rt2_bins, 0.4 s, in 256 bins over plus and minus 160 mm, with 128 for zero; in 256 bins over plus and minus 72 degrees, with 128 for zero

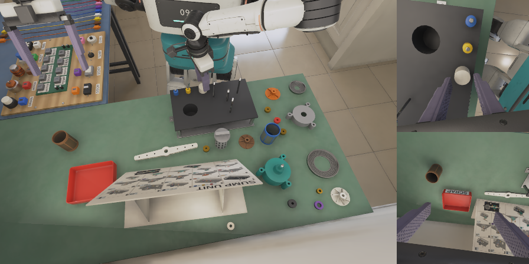R 418 -320 1125, 46 14 -88, -30 95 0, 128. L 241 65 919, -5 8 -100, -82 -57 0, 44. Base. Camera 769 166 1572, -43 -11 -90, -18 98 -3

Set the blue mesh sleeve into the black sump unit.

0 128 128 128 128 128 128 0 130 132 193 128 128 128 166 128 128 128
